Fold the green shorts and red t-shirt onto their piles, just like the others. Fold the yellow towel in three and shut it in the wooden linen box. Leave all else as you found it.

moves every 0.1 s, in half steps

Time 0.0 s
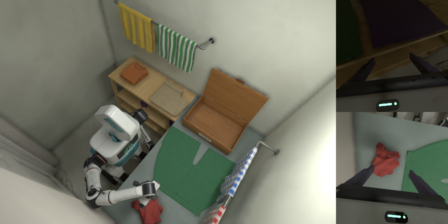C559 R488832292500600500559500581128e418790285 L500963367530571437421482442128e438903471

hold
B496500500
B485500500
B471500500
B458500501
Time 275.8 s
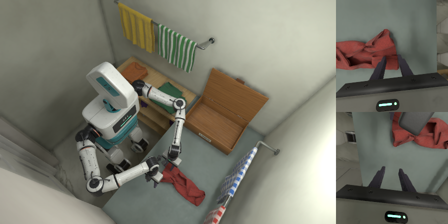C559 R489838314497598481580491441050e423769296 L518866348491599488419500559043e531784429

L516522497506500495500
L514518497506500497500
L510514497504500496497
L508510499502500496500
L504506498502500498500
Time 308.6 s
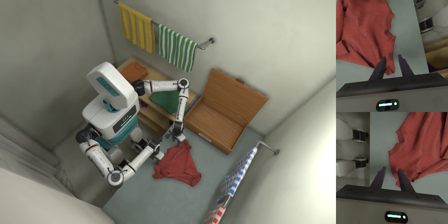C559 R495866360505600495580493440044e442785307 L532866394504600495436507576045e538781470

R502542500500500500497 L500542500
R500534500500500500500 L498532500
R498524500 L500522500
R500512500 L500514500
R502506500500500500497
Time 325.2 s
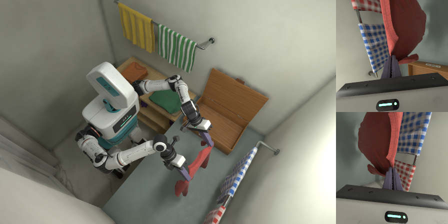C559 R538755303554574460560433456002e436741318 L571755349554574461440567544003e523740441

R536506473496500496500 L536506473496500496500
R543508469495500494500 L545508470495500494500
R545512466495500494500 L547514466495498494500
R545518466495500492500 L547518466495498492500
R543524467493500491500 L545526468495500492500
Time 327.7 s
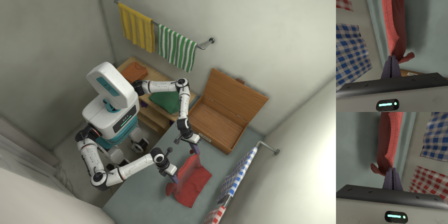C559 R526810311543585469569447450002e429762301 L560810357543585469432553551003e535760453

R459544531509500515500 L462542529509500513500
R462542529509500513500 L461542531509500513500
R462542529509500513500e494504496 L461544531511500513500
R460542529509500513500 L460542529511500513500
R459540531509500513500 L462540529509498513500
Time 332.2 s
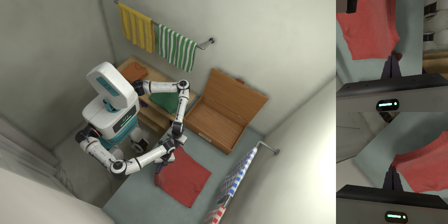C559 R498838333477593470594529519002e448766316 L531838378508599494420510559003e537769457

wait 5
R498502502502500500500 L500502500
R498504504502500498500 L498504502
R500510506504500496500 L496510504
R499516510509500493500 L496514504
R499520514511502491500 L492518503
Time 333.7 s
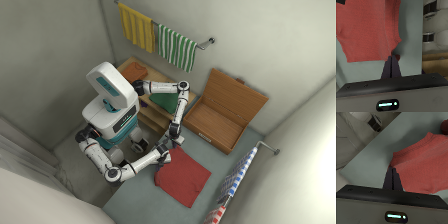C559 R497847339490598485598512516002e441771308 L527846380509599494420511559003e538773457

R495520516509516487500 L488520503500504498500
R495520516509516487500 L486518503498504498500
R497518518509516487500 L484518503498506500500
R497518518509516487500 L486518503500506500500
R495516516509514487500 L486518503500504500500e500500498
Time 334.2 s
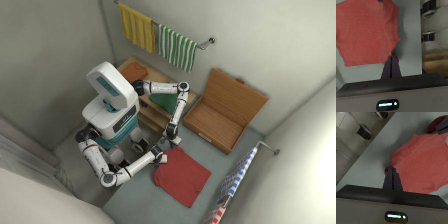C559 R496852344502600494600498501002e436775302 L524851381509599492423512563003e538775458

R495514514507514489500 L484514503498504498500
R495510512507512491500 L488510501
R497508510505510492500 L490510501500502500500
R498506506504508494500 L494506502500502500500
R498504504502504496500 L496504502500502500500
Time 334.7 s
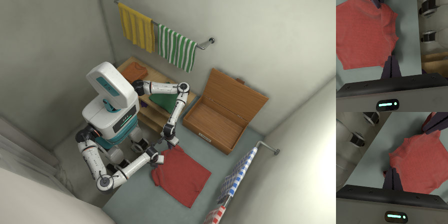C559 R495855347510600499599490490002e431778299 L520854381510599491425514565003e538775457

R500502502
hold
hold
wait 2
R498502500500502498500 L498502500
R496504500500504498500 L498504502
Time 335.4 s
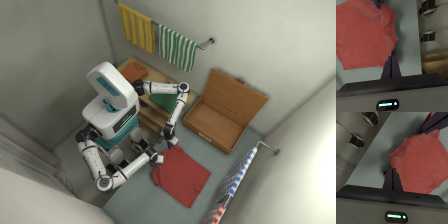C559 R495855347511599499599489489002e431778299 L520855381510599491425514565003e538776457

R492508501498508498500 L496508506498500498500
R488510501498510498500e492496495 L493512509
R484514501498512496500 L491516511498498498500
R480518500498514494500 L489520513498498498500
R478520502498516494500 L487522515498498498500
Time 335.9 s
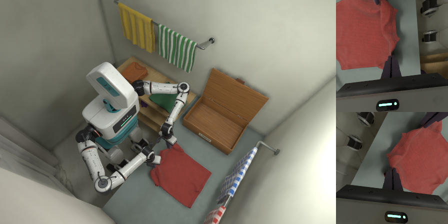C559 R491858347514599497597486481002e428778298 L518858383512599490425516564003e538778459

R478520502498518494500 L487522515496498498500
R478520502498516494500 L489522515496498496500
R478522502498516496500 L489522517
R478522502498518496500 L487522517498500498500
R478522502498518494500 L487522515496498496500
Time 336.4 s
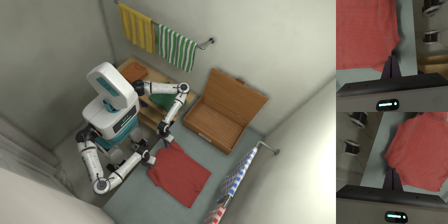C559 R485864347518598493592480466002e426782296 L515864388515598487425520563003e538781461

R478520502497516494500 L487522515496498496500
R478520502497516494500 L489520515496500496500
R480520504497518494500 L489520515495500494500
R480520504497516494500 L489520517495498494500
R482516503496514496500 L491516513496498496500e500504502
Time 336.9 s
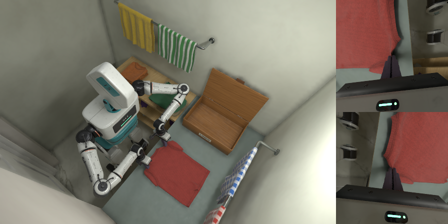C559 R479870348523596486583473451002e425786296 L511870392521596483425527560003e538785463

R486512503498512496500 L491512511e500500500
R490510501500508498500 L493508507498500498500
R492508501500504500500 L498506506
hold
R500500500
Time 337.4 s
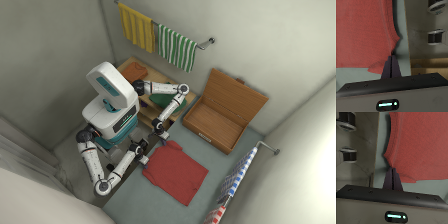C559 R476873349524596484579471446002e425788296 L510872394523596482425529560003e538786464

hold
hold
R500500500498500498526 L500500500500500500526
hold
R500500500500500500500
hold
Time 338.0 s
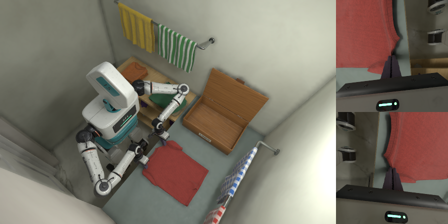C559 R476873349524596483579470446013e425788296 L510872394522596482425529560007e538786464

hold
hold
hold
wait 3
R498492502 L498492500
R496484502 L498484502
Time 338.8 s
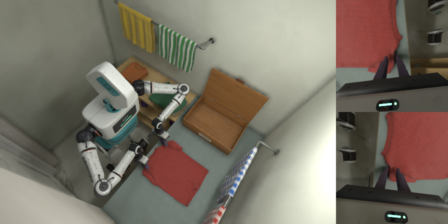C559 R476871349524596483579470446028e425788296 L510871394523596482425529560029e538785464

R496470504 L496470504
R494458505 L492458505500498500500
R494458503498494504500 L494458505500490502500
R498466502494484505503 L496466504502482504503
R504476500491478507500 L498476502502476506500
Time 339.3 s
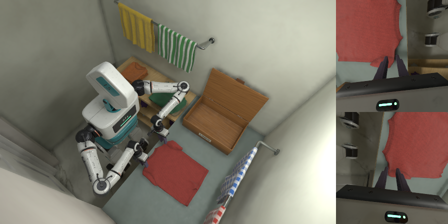C559 R475862350524596482584471454028e426782296 L508861395522596484419527552029e538781464

R508486497489474509500e515474507 L498486500499472508500
R514490495489472509500e515472507 L498490500499470510500
R519490493489472509500e517480511 L496490500501468510500
R523490492489472507500e515484509 L496490498501468510500
R527492490489472507503 L496492496499470508503
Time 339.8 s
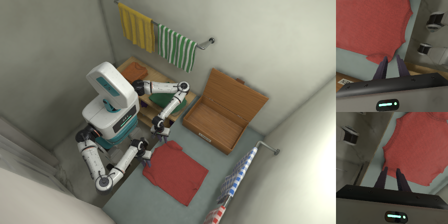C559 R479859348521595479594474478031e430776298 L507859395518598489406520529032e538780463

R533494489489472509500 L496494496499470508500
R537494485489474509500 L496494496499470510500
R543492483491474507500 L497492494499470510500
R548494482489472507503 L497494494501468508503
R552496480489472507500 L497496492501468508500
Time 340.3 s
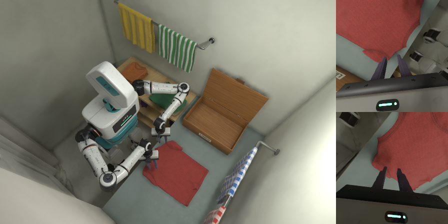C559 R492857344519595474598482508037e435773302 L506857394512599494401511497038e538781461

R558496479489472507500 L497496492499470508500
R564496475489472507500 L497496490499470510500
R570496474489472507503 L497498488499470510503
R575496472489472507500e515498513 L497498488499470508500e499498492
R577496470489474507500e530500529 L497496486499470508500e499496492
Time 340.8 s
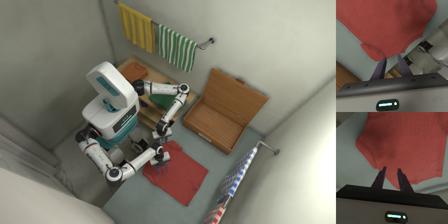C559 R510856336519594471593492535040e442772308 L505856391505600496405503468041e538781459

R579496468489476507500 L499496486499472508500
R581496470490476505500 L501498486499474508500
R579500468492476505500 L499500486499476508500
R579500468492478505503 L499500486499476508503
R577500468492478505500 L499500486500478506500
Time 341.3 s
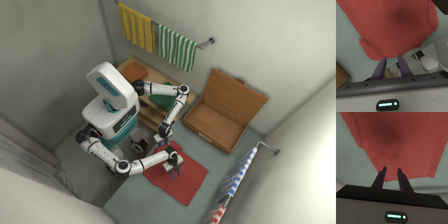C559 R530856329519592467585501553040e452775319 L505855387499600496415497447041e538782457

R575500470492480503500 L501500486500480506500
R564500475494484502500 L501500488500482504500
R552500480496488502500 L501500490500486504500
R535500487496492500500 L500500494500492502500
R521500492496494500500 L500500496500496502500
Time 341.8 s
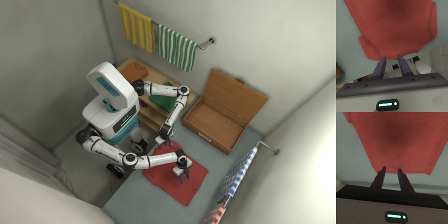C559 R546856323521592466577507564043e460780331 L506855384495600496424494435044e538783456

hold
hold
hold
hold
B503500505
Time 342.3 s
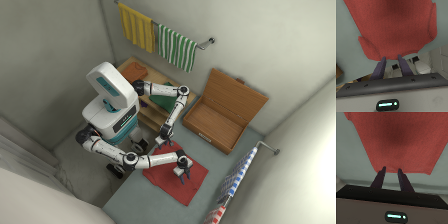C559 R547855322521591465576507565043e460781331 L506855384495600495424493435044e538783456

B510500518
R504502500 B519501536
L504502500500498500500 B527501551
R504502504 B530501557
L500500502 B529501555
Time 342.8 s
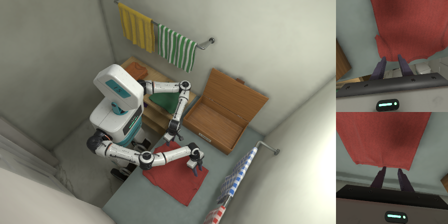C559 R569856337526591468566507575043e482781334 L519855391496600495435493424044e541783467

B523501545
B515501528
hold
R496498496 L498498498
hold
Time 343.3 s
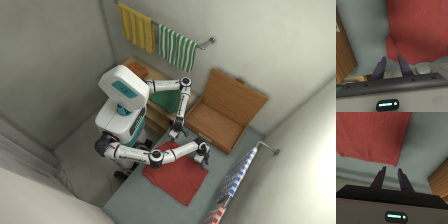C559 R582855347529591471559507581043e496781336 L527855397496600494442493419044e542783475

L500500498
hold
hold
hold
R502504500 L500504500
R502510502 L502510502
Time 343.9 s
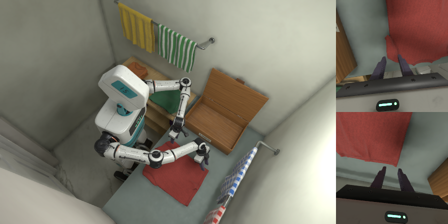C559 R582856347529591471559507581043e495781336 L527856397496600494442493419044e542784475

R504518502 L504518504
R508524503 L504526504
R510534505 L506534504498502502500
R510540505 L507540507
R511544507 L507544509
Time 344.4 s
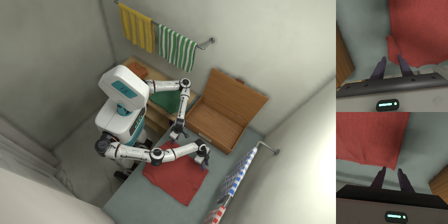C559 R584865348529591471559507581043e496786341 L529865399495600494441492419044e542788477

R511542507 L507544507
R510536505 L506538504
R508528503 L504528504
R506516502 L504518504498500502500
L502512502
